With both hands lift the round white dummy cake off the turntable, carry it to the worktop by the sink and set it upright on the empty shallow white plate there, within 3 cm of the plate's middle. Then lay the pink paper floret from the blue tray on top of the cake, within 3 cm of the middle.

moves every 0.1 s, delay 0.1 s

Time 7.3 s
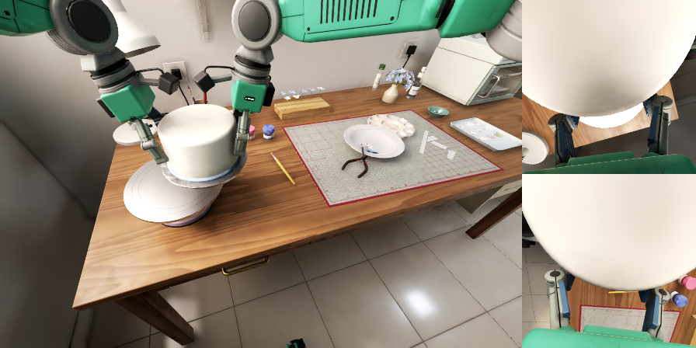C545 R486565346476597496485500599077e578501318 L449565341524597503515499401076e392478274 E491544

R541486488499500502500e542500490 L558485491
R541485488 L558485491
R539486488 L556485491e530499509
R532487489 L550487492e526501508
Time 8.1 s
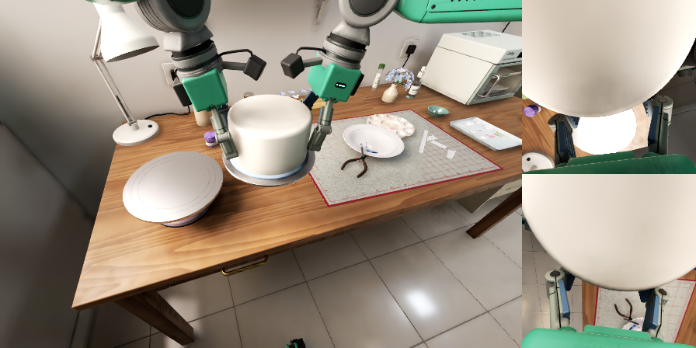C545 R519557341476597496485500599077e609500308 L482557335523597503515499401076e413473277 E491544

hold
L508496499 E498499
E481491
E451476
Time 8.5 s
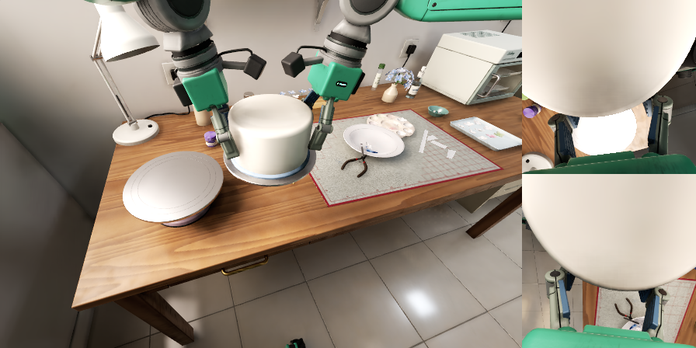C545 R519557341477597496485500599076e609500308 L482557335524597503515499401076e413473277 E491544

E418460
E396450
E394449
E414459
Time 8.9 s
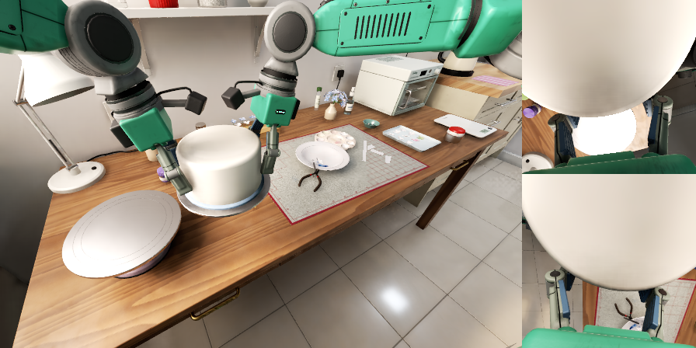C537 R489559341478597490459500591076e584503333 L454560325522597509541499409076e403476251 E475536

hold
hold
hold
hold
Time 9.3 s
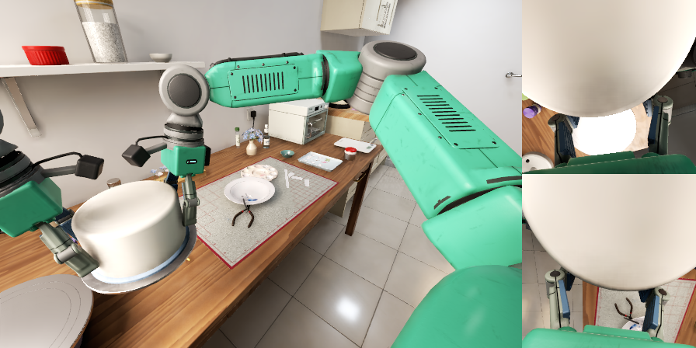C529 R456563333482597484434500576076e550506353 L428563308519597515566499424076e400479222 E459528

hold
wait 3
B500498500
B500494500
B500490501
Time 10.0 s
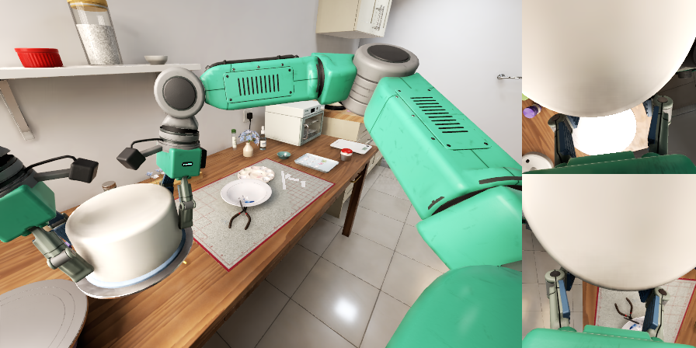C529 R456563332482597484434500575076e549506353 L427563307519597515566499425076e400479221 E458528

B501486502
B501482502
B501479502
B501476502
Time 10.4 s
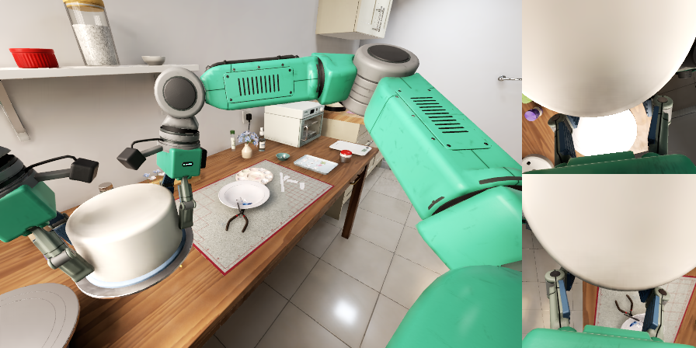C529 R456563333483597484434500575076e550506354 L428563308519597515566499425076e401479222 E458528

B501472502
B501468502
B501465503
B501462503
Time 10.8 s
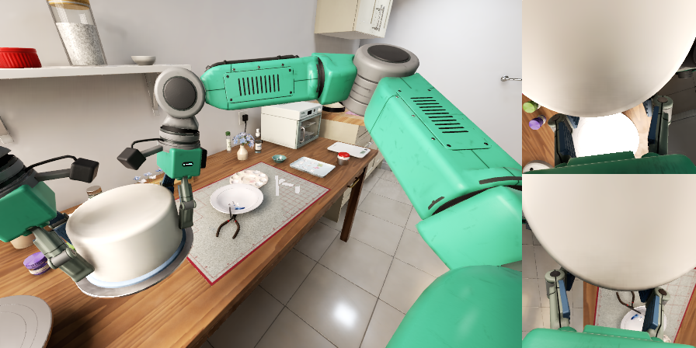C529 R456563333483597484434500575076e550506354 L428563308519597515566499425076e401479222 E458528

B501458503
B502455504
B502452504
L509496506 B502449504
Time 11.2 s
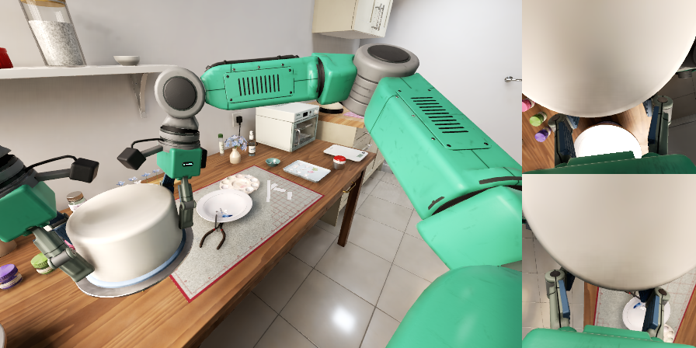C529 R456563333483597484434500575076e550506354 L428563308519597515566499425076e401479222 E458528

B502446505
B502444505
B502441505
B502438505
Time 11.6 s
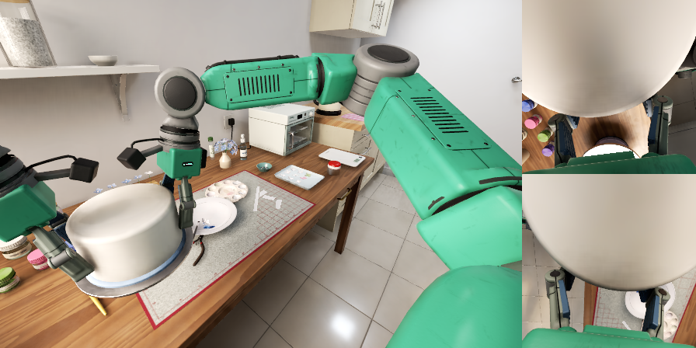C529 R456563332482597484434500575076e550506354 L428563307519597515566499425076e401479222 E458528

B502436505
B502434505
B503432506
B503430506
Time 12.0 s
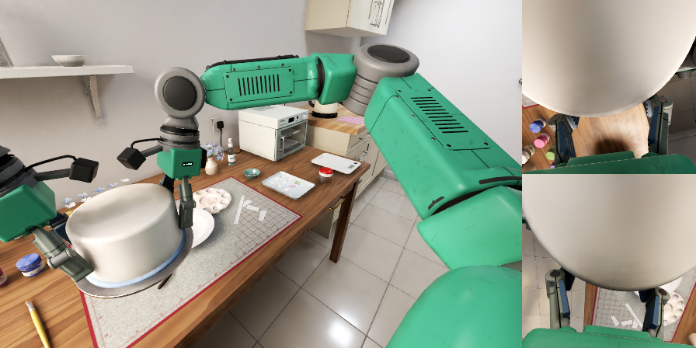C529 R456563332482597484434500575076e550506354 L428563307519597515566499425076e401479222 E458528

B503429506
B503427506
B503426506
B503425506
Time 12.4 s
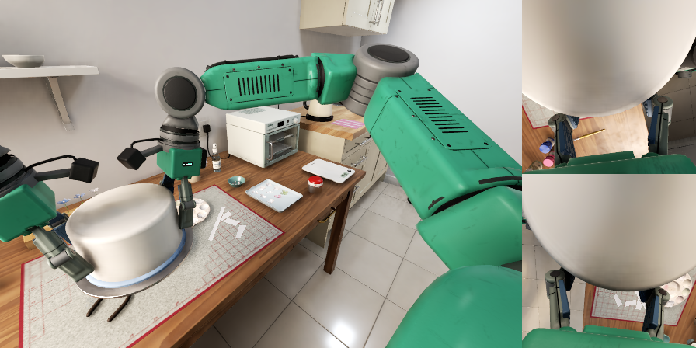C529 R456563332482597484434500575076e550506354 L428563307519597515566499425076e401479222 E458528

B503424507
B503422507
B503422506
B503422506
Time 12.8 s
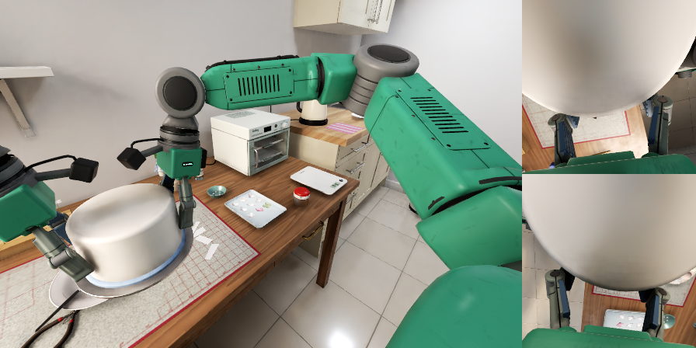C529 R456563332482597484434500575076e550506354 L428563307519597515566499425076e401479221 E458528

B503421507
B503421507
B503421507
B503422506
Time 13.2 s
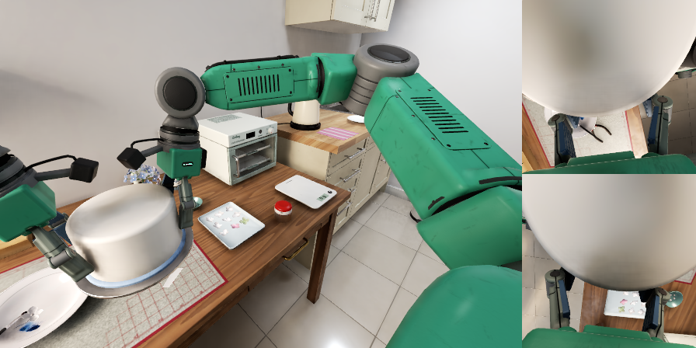C529 R456563332482597484434500575076e549506353 L428563307519597515566499425076e401479221 E458528

B503422506
B503423506
B503424507
B503425507
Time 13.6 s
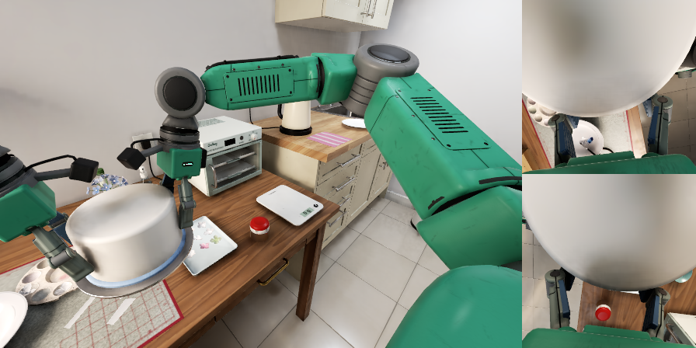C529 R456563332482597484434500575076e549506353 L428563307519597515566499425076e400479221 E458528

B502426506
B502427506
B503428506
B503430506
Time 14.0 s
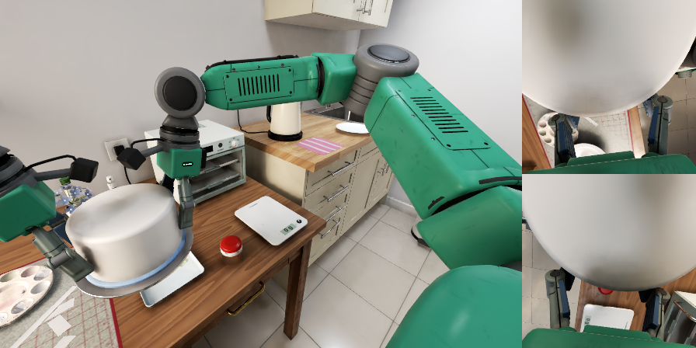C529 R456563332482597484434500575076e549506353 L427563307519597515566499425076e400479221 E458528

B502433505
B502435505
B503436505
B503439505
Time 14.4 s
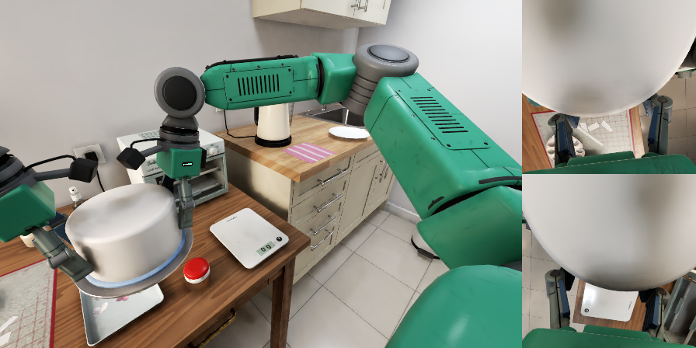C529 R455563332482597484434500575076e549506353 L427563307519597515566499425076e400479221 E458528

B502441505
B502444505
B502446505
B502449504
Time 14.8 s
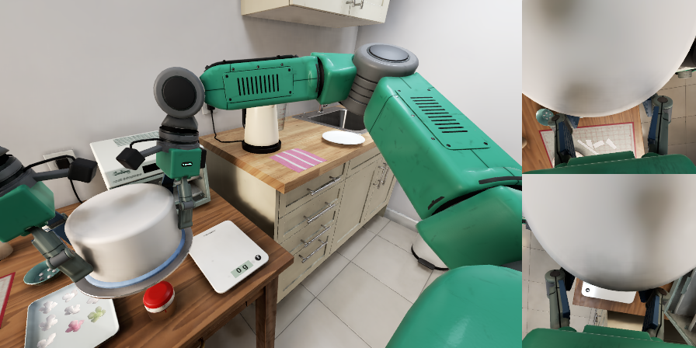C529 R455563332482597484434500575076e548506353 L427563307519597515566499425076e400479221 E458528

B501453504
B501456504
B502459503
B502462503
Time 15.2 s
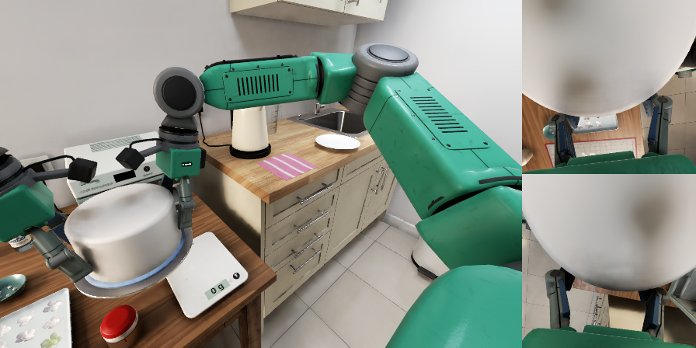C529 R455563332482597484434500575076e548506353 L427563307519597515566499425076e400479220 E458528

B501465503
B501468503
B501472502
B501477502
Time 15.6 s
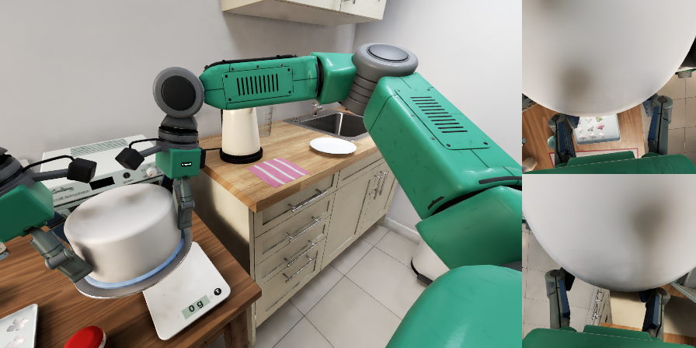C529 R455563332482597484434500575076e548506353 L427563307519597515566499425076e400479220 E458528

B501480502
B501483501
B500487501
B500491501
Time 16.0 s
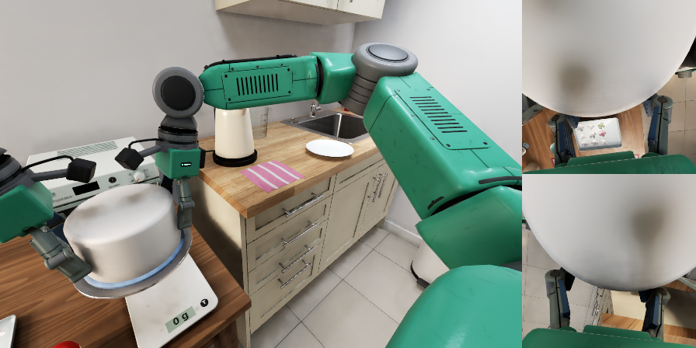C529 R455563332482597484434500575076e548506353 L427563307519597515566499425076e400479220 E458528

B500495501
hold
hold
hold
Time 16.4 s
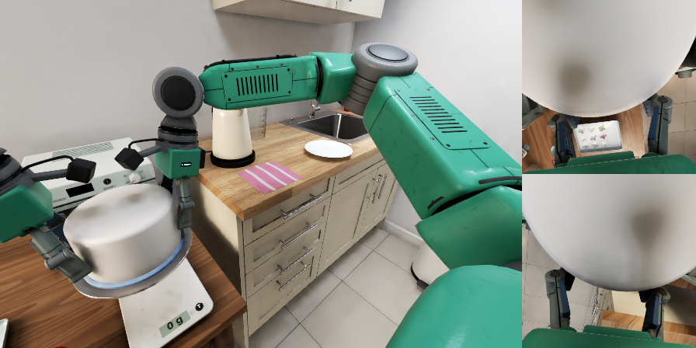C529 R455563332482597484434500575076e548506352 L427563307519597515566499425076e399479220 E458528

hold
hold
hold
B500498500
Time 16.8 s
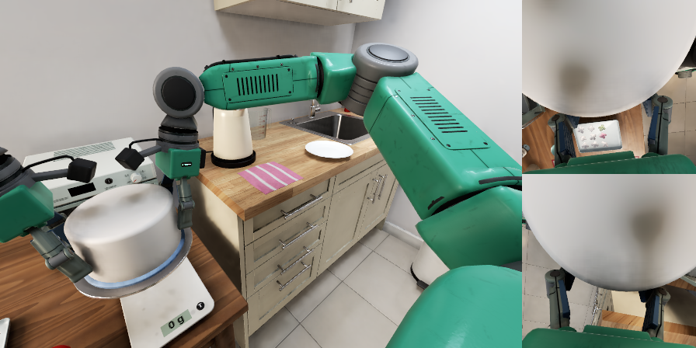C529 R455563332482597484434500575076e549506353 L427563307519597515566499425076e400479221 E458528

B500493500
B501487499
B501480499
B501474499
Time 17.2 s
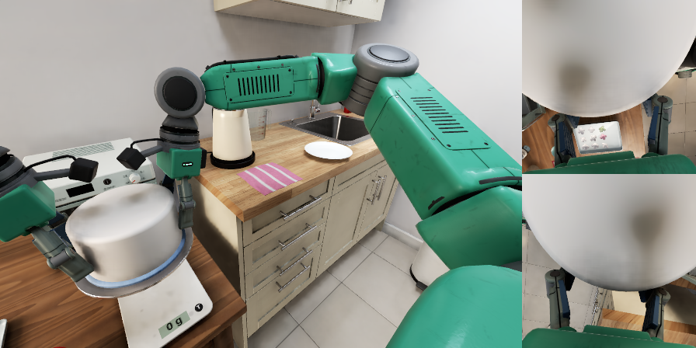C529 R456563333483597484434500575076e550506354 L428563308519597515566499425076e401479222 E458528

B501467498
B502462498
B502457498
B502452497
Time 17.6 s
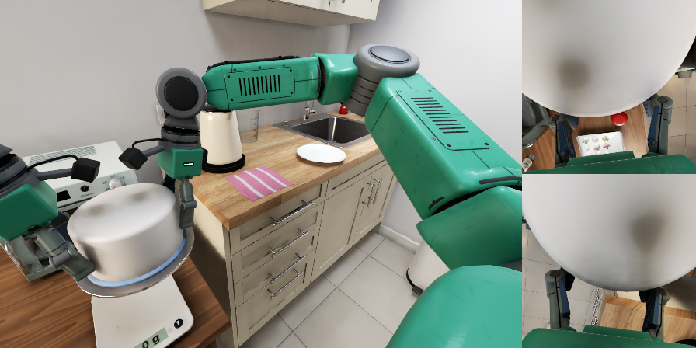C529 R456563333483597484434500575076e551506354 L428563308519597515566499425076e402479223 E458528

B502447497
B503442497
B503438497
B503434496
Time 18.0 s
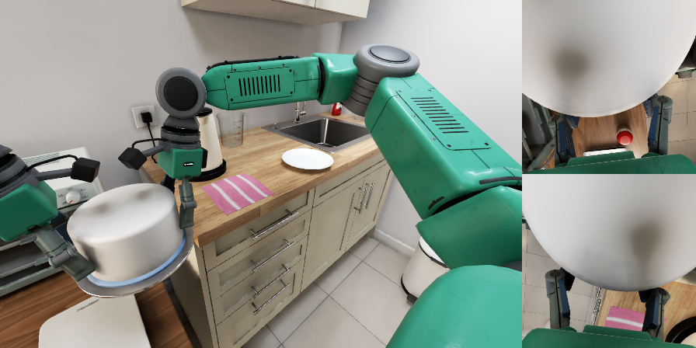C529 R456563333483597484434500575076e550506354 L428563308519597515566499425076e402479222 E458528

B503432496
B503429496
B503427496
B503426496
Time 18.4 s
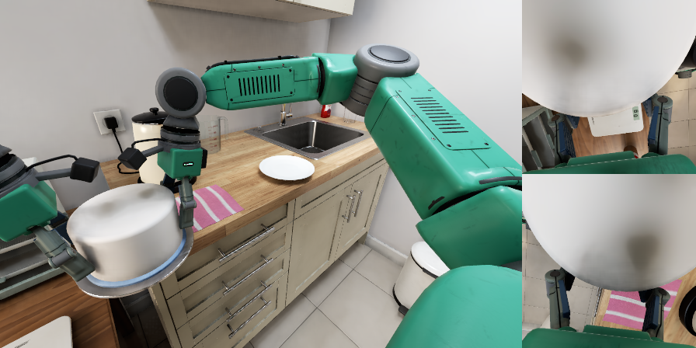C529 R456563333482597484434500575076e550506354 L428563308519597515566499425076e401479222 E458528

B503425496
B503424496
B503425496
B503426496
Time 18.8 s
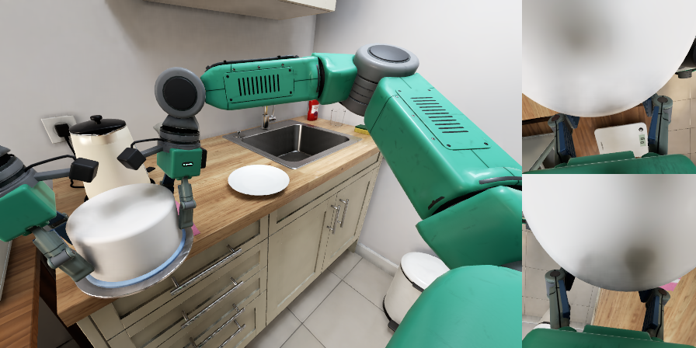C529 R456563332482597484434500575076e549506354 L428563307519597515566499425076e401479221 E458528

B503427496
B503428496
B503431496
B503434496
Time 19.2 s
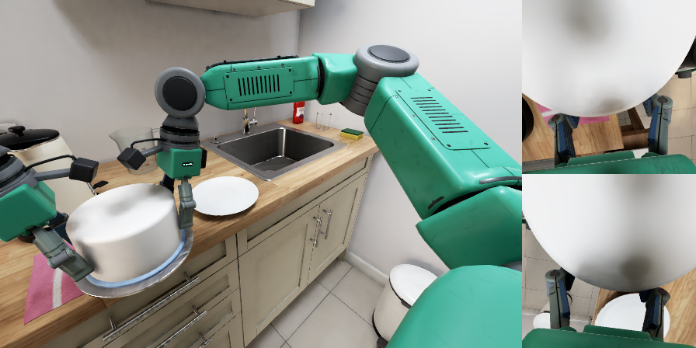C529 R456563332482597484434500575076e549506353 L428563307519597515566499425076e400479221 E458528

B503438496
B503442497
B502447497
B502451497
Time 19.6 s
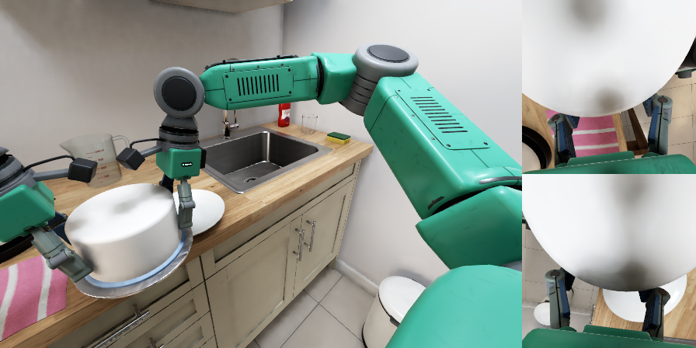C529 R455563332482597484434500575076e548506353 L427563307518597515566499425076e399479220 E458528

B502456498
B502461498
B501467498
B501474498
